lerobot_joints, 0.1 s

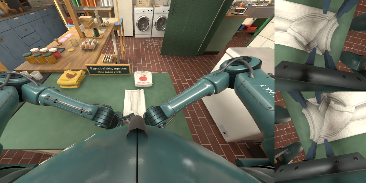R joints 84 21 -120 130 -123 67 27, 262 -45 41, 9 9 -99, 100 -1 9, 27. L joints 78 36 -117 134 49 -64 18, 266 76 37, 9 -20 -98, -100 -2 -9, 28. Torso joints 444. Base. Head 0 50. Camera 106 0 547, 64 0 -77, 0 -100 0
{"right_j1.pos": 84.3, "right_j2.pos": 21.3, "right_j3.pos": -119.9, "right_j4.pos": 129.7, "right_j5.pos": -123.1, "right_j6.pos": 67.0, "right_j7.pos": 27.4, "right_grip.pos": 25, "left_j1.pos": 77.6, "left_j2.pos": 36.2, "left_j3.pos": -116.8, "left_j4.pos": 133.7, "left_j5.pos": 49.1, "left_j6.pos": -64.2, "left_j7.pos": 18.4, "left_grip.pos": 25, "t1.pos": 443.9, "forward.pos": 0.0, "left.pos": 0.0, "turn_left.pos": 0.0, "pan.pos": 0.0, "tilt.pos": 50.0}

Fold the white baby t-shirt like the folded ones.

{"right_j1.pos": 82.2, "right_j2.pos": 20.9, "right_j3.pos": -121.0, "right_j4.pos": 127.4, "right_j5.pos": -125.3, "right_j6.pos": 65.9, "right_j7.pos": 26.9, "right_grip.pos": 25, "left_j1.pos": 75.9, "left_j2.pos": 35.5, "left_j3.pos": -117.5, "left_j4.pos": 131.8, "left_j5.pos": 47.3, "left_j6.pos": -63.3, "left_j7.pos": 18.1, "left_grip.pos": 25, "t1.pos": 444.1, "forward.pos": -0.1, "left.pos": 0.0, "turn_left.pos": 0.0, "pan.pos": 0.0, "tilt.pos": 49.9}
